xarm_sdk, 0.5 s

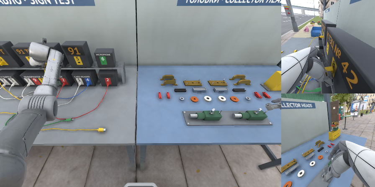R 447 -560 1046, 58 27 -77, 42 -91 0, 15, tips 16 29 122, 18 73 124, 7 47 80, -11 43 71. L 828 634 1006, 62 3 -78, 10 -99 4, 4, tips 17 -35 121, 20 -63 123, 7 -49 68, -11 -46 60. Base. Head 0 46. Camera 131 -1 1435, 70 0 -72, 0 -100 0
right.set_servo_cartesian([447.5, -559.6, 1046.3, 180.0, -39.9, 25.1])
right.set_gripper_position(123)
right.move_thumb(16.1, 28.7, 122.4)
right.move_index(17.7, 72.8, 123.6)
right.move_middle(7.1, 47.1, 79.6)
right.move_ring(-10.8, 43.1, 70.8)
left.set_servo_cartesian([828.2, 634.3, 1005.7, 177.2, -38.6, 7.4])
left.set_gripper_position(36)
left.move_thumb(17.3, -35.3, 121.2)
left.move_index(20.2, -62.6, 122.8)
left.move_middle(7.2, -49.2, 67.7)
left.move_ring(-10.8, -46.4, 59.9)
base.move(0.0, 0.0, 0.0)
head.move(-0.1, 45.9)

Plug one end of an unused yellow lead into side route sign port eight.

right.set_servo_cartesian([448.2, -559.8, 1045.8, 180.0, -39.8, 25.0])
right.set_gripper_position(120)
right.move_thumb(15.7, 28.7, 122.2)
right.move_index(17.6, 72.9, 123.6)
right.move_middle(7.1, 47.1, 79.4)
right.move_ring(-10.8, 43.6, 70.5)
left.set_servo_cartesian([777.3, 632.3, 1046.8, 177.3, -38.6, 6.7])
left.set_gripper_position(76)
left.move_thumb(17.1, -31.3, 121.4)
left.move_index(18.9, -67.6, 123.3)
left.move_middle(7.2, -48.2, 69.7)
left.move_ring(-10.8, -45.4, 61.9)
base.move(0.4, 0.0, 0.0)
